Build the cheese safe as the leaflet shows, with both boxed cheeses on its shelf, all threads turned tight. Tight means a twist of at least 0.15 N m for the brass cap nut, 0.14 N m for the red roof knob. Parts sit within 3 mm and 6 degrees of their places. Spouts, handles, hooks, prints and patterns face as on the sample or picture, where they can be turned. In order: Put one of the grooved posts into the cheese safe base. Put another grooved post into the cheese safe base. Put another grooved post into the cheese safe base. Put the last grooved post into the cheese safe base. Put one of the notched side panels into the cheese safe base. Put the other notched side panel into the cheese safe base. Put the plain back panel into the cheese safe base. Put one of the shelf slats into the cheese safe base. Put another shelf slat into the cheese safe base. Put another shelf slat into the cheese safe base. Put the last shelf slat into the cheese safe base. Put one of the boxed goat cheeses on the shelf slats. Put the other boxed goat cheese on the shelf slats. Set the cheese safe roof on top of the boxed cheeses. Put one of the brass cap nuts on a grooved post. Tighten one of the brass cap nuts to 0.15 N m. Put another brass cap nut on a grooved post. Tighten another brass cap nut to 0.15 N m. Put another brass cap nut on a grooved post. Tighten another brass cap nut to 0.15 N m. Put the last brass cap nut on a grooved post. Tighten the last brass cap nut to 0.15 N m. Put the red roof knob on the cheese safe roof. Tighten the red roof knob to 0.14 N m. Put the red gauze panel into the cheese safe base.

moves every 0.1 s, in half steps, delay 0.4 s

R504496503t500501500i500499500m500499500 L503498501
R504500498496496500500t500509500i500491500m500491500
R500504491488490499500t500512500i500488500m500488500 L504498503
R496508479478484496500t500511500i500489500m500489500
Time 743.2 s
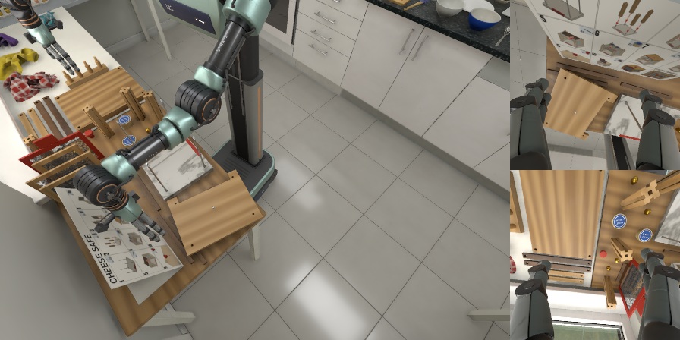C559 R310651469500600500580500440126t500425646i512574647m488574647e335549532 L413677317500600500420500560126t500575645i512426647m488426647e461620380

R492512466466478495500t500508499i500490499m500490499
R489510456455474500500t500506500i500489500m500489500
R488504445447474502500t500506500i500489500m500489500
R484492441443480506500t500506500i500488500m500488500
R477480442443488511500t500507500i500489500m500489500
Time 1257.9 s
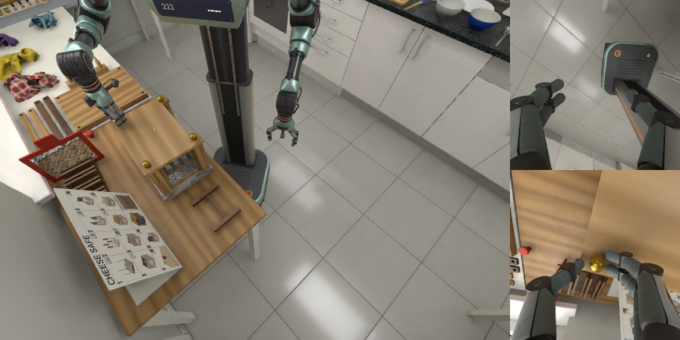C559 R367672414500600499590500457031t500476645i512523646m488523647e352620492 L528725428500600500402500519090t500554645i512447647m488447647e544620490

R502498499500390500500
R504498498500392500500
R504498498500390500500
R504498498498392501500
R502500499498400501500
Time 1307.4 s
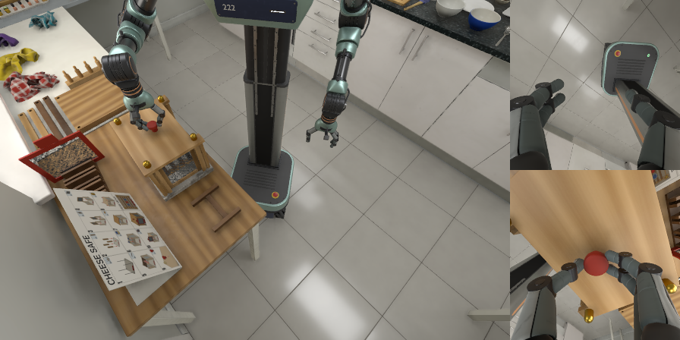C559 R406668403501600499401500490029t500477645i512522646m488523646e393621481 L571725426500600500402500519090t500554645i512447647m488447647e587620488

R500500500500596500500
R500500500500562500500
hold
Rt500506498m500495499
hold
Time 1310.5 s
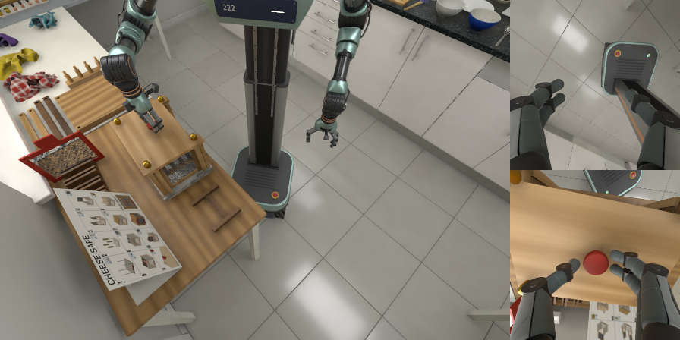C559 R405668403500600501585500447044t500469646i512530647m488530647e393621480 L571725425500600500402500519090t500554645i512447647m488447647e587620488

R502498499500392500500
R502500499500390500500
R502500499500390500500
R503498501500390500500
R503498501500396500500
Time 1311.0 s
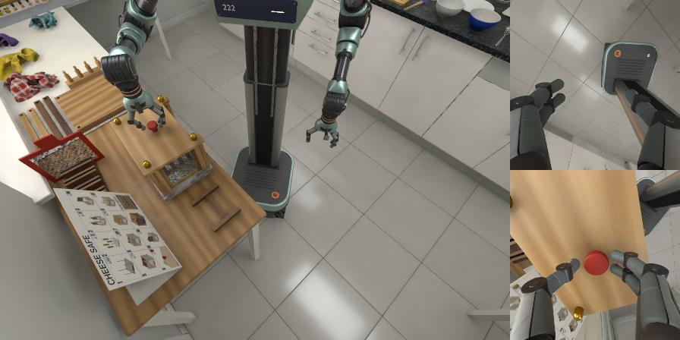C559 R405668403500600501589500545044t500469646i512530647m488530647e393622480 L571725425500600500402500519090t500554645i512447647m488447647e587620488

R501498502500436500500
R501500502500478500500
hold
hold
R500498500500502500500t500505500i500496500m500496500
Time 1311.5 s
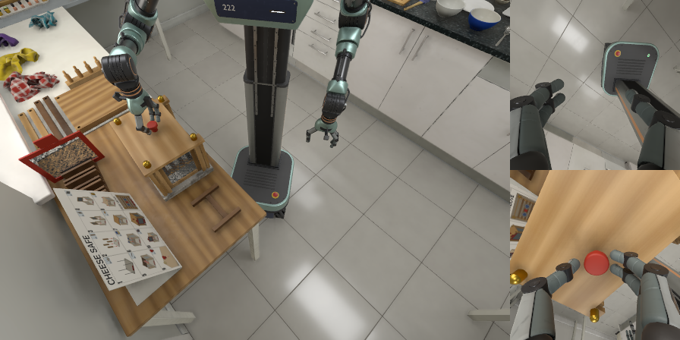C559 R405668403499600500508500600044t500469646i512530647m488530647e394622480 L571725425500600500402500519090t500554645i512447647m488447647e587620488

R500498500500506500500i500495500m500495500
R500498500t500505500i500495500m500495500
R500498500t500504500i500495500m500495500
Rt500504499i500498499m500498499
R500498500500508500500t500511497i500493498m500492498
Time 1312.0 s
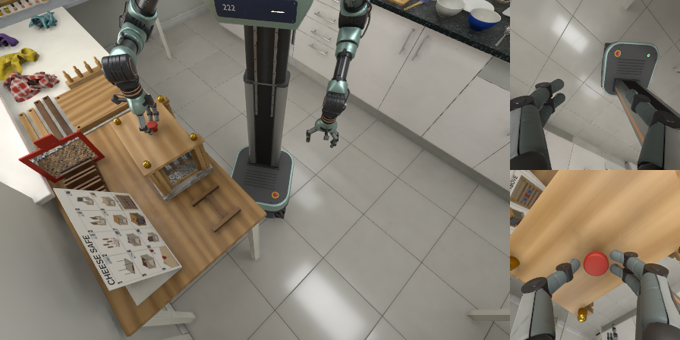C559 R405668403499600500499500600042t500470646i512529647m488530647e394622480 L571725425500600500402500519090t500554645i512447647m488447647e587620488

R500498500500546500500i500493498
R500498500500588500500
R501498502500608500500i500493498m500492498
R501498502500608500500i500494499
R500498500500612500500t500507498m500493499
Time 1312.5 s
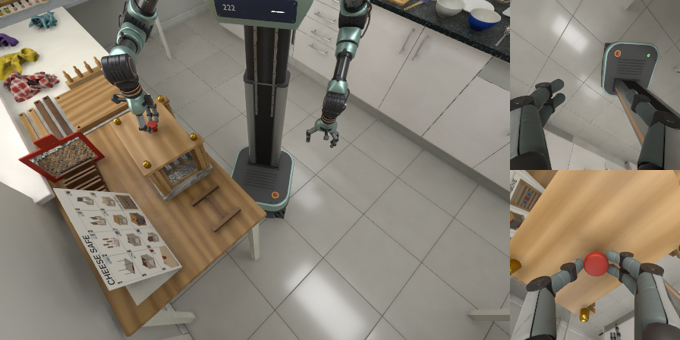C559 R405668403500600500503500600030t500477645i512523646m488524646e393622480 L571725425500600500402500519090t500554645i512447647m488447647e587620488

R500498500501612502500t500506498i500495499
R500498500501612502500m500494499
R500498500500610500500m500493498
R500498500498608501500
R500498500498610501500
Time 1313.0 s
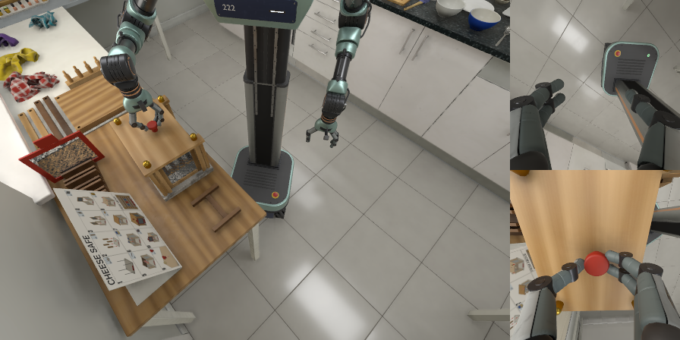C559 R405668403500600501582500557029t500478645i512523646m488524646e393621480 L571725425500600500402500519090t500554645i512447647m488447647e587620488

R500498500500612500500
R499498498500612500500
R499498498500610500500m500494499
R499498498500608500500
R499498498500610500500
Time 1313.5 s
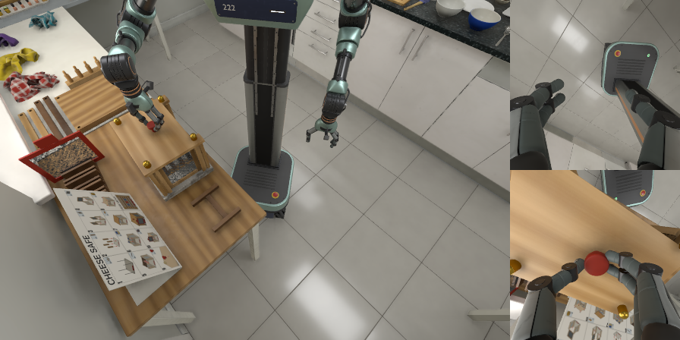C559 R405668404500600500591500458029t500478645i512523646m488524647e392621481 L571725425500600500402500519090t500554645i512447647m488447647e587620488

R499498498501610502500
R499498498501610502500
R499498498500612500500
R500498500500612500500t500506498i500497499m500496498
R500498500500610500500m500497499
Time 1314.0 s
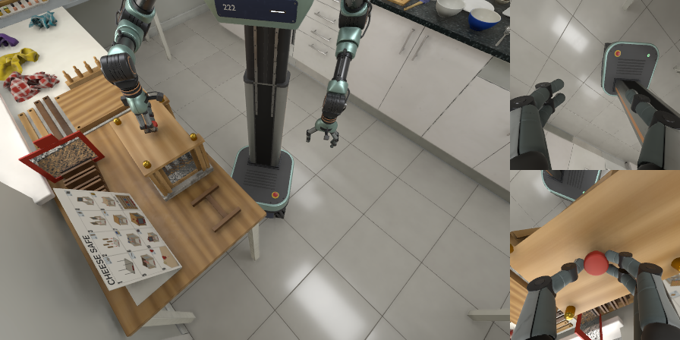C559 R405668404501600500509500400029t500477645i512522646m488523647e391620481 L571725425500600500402500519090t500554645i512447647m488447647e587620488

R500498500500610500500
R500498500500612500500t500507498m500496499
R500498500500610500500t500508498i500496499m500495499
R500498500500610500500t500507498i500497499m500496499
R499498498500608500500t500506498m500497499
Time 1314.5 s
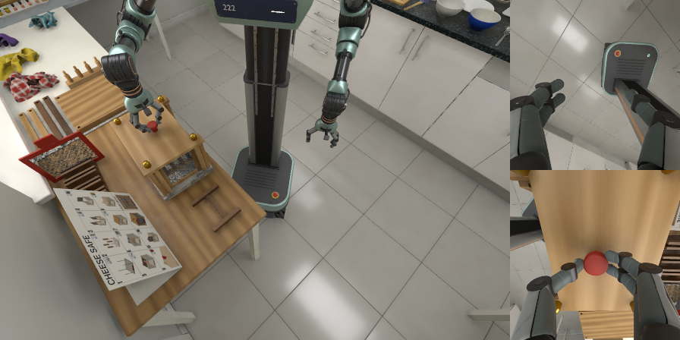C559 R405668403501600500419500442029t500476645i512522646m488523646e392620481 L571725425500600500402500519090t500554645i512447647m488447647e587620488

R499498498500610500500i500498499
R500498500500610500500
R498498501500604500500m500496499
R500498500500566500500i500496500m500495499
Rt500507498i500496499
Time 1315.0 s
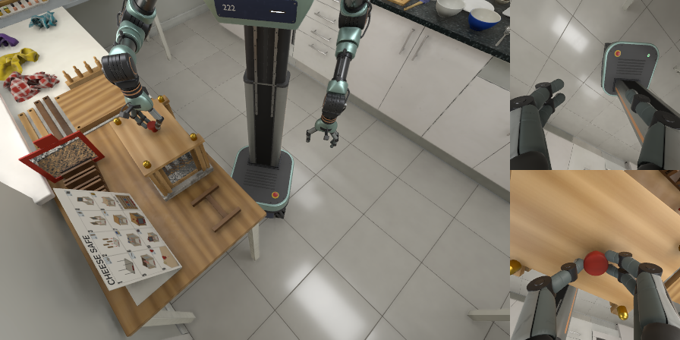C559 R405668403500600499409501542029t500477645i512522646m488523646e393621481 L571725425500600500402500519090t500554645i512447647m488447647e587620488

Rm500494498
R500498500500500500500
Rt500505499i500497499m500496499
R501496502500492500500t500502500i500499500m500499500
R501496502500478500500t500499500i500501500m500501500
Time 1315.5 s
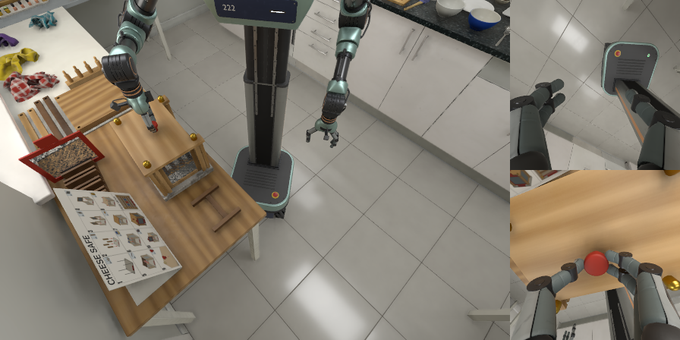C559 R405668403500600499457501590029t500477645i512522646m488523646e393621481 L571725425500600500402500519090t500554645i512447647m488447647e587620488

R501498502500444500500t500498500i500502500m500502500
R501498502500410500500t500497499i500504500m500504500
R503498501500394500500t500496500i500505500m500505500
R503498501500392500500t500494500i500506500m500505500
R501500502500392500500t500496500
R501500502500390500500
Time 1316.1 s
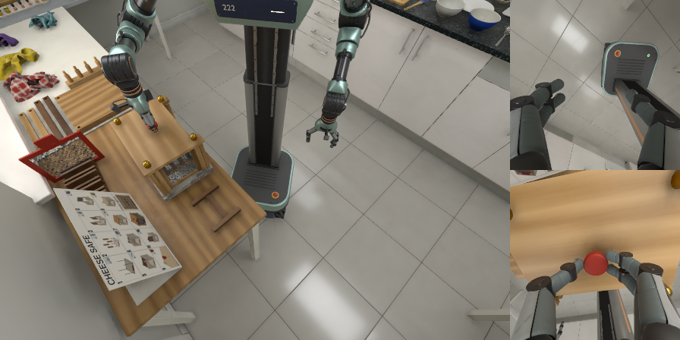C559 R405668403500600499439501579032t500475646i512523646m488524646e392621481 L571725425500600500402500519090t500554645i512447647m488447647e587620488

R501498502500390500500
R501498502500390500500
R501498502500390500500
R501500502500390500500
R500498500500390500500
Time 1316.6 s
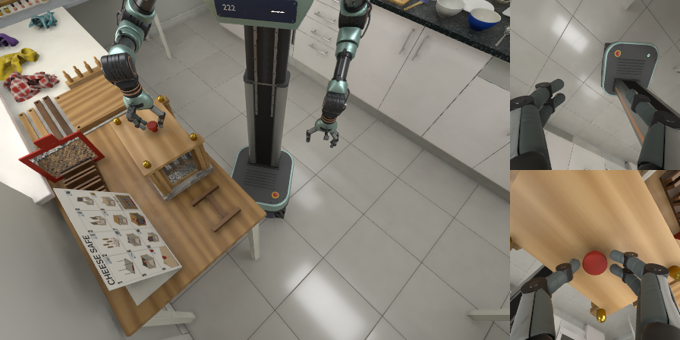C559 R405668403501600500401500490043t500469645i512529646m488530646e392621481 L571725425500600500402500519090t500554645i512447647m488447647e587620488

R500498500500390500500
R500498500500392500500
R500500500500392500500
R500500500500392500500
R500498500500390500500
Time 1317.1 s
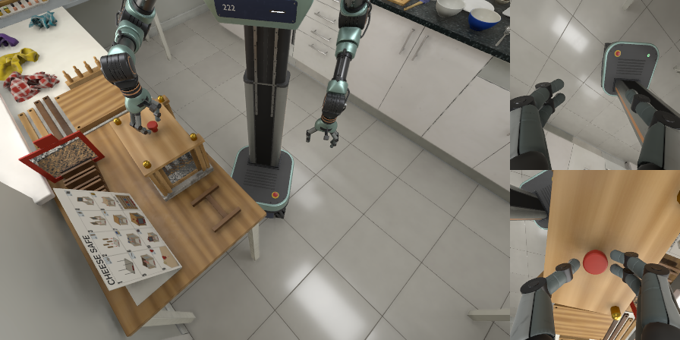C559 R405668404501600500459500409044t500469645i512530646m488530646e392620481 L571725425500600500402500519090t500554645i512447647m488447647e587620488

R500498500500392500500
R500498500500392500500
R500498500500392500500
R500498500500390500500
R502500499500390500500
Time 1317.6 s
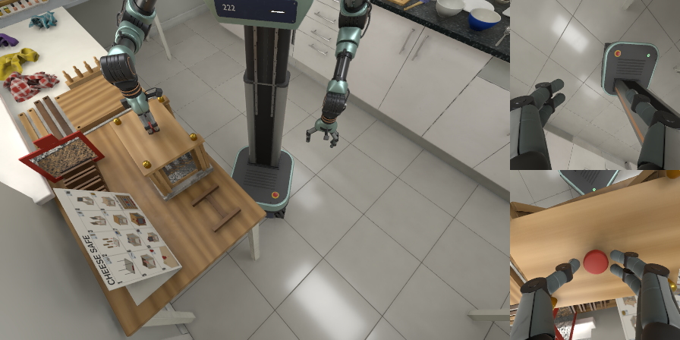C559 R405668404500600501557500418044t500469645i512530646m488530646e392621480 L571725425500600500402500519090t500554645i512447647m488447647e587620488

R502500499500390500500
R502498499500390500500
R502498499500390500500
R502498499500390500500
R500498500500390500500
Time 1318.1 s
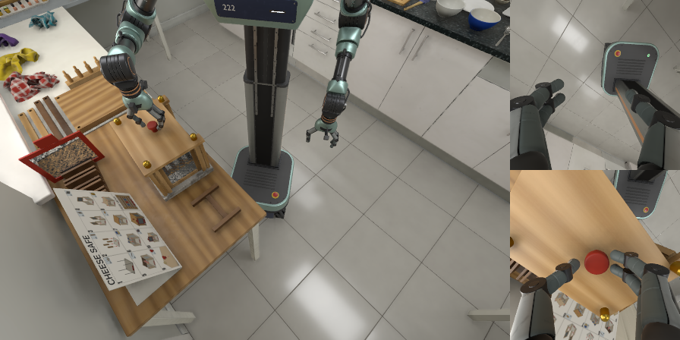C559 R405668403500600501600500506044t500469645i512530646m488530646e393621480 L571725425500600500402500519090t500554645i512447647m488447647e587620488

R503498501500390500500
R503500501500398500500
R503500501500436500500
hold
hold
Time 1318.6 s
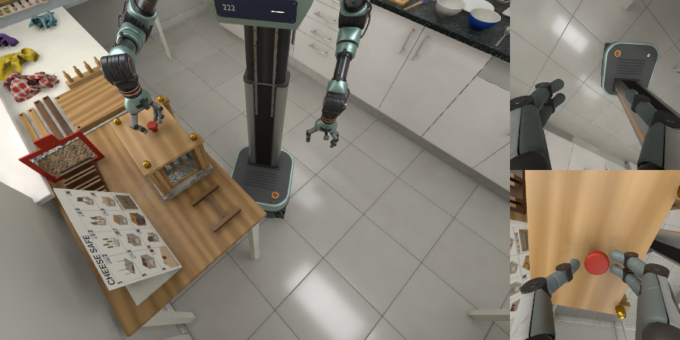C559 R405668403499600500546500589044t500469645i512530646m488530646e393622480 L571725425500600500402500519090t500554645i512447647m488447647e587620488

hold
R501500502500504500500t500505500i500496500m500495500
R501502502500506500500
Ri500496500m500495500
Rt500504500i500496500m500495500
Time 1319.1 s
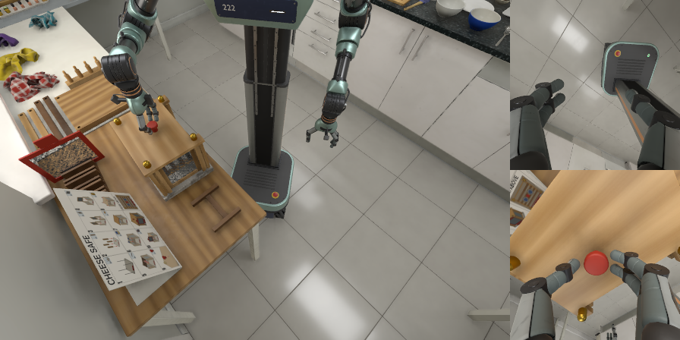C559 R405668403499600500498500600044t500469645i512530646m488530646e393622480 L571725425500600500402500519090t500554645i512447647m488447647e587620488

R500498500i500496500
R500498500500508500500t500503500i500498500
R500498500500546500500t500510497i500493498m500492498
R500498500500588500500t500511496
R498500501500604500500t500507498i500496499m500494498
